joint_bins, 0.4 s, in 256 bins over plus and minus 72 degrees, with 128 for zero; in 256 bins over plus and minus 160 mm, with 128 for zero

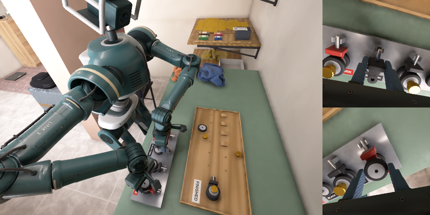R joints 48 97 -76 138 -108 68 -120, 245 -358 79, 0 0 -100, -25 -97 0, 49. L joints 82 -19 -104 85 -96 79 -73, 273 -176 73, -1 1 -100, 3 -100 -1, 33. Torso joints 414. Base. Camera 423 -552 703, -27 68 -68, 95 30 -7

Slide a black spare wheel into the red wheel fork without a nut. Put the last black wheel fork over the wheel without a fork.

126 126 126 126 125 126 129 81 124 127 124 125 125 125 127 47 128 128 128 128
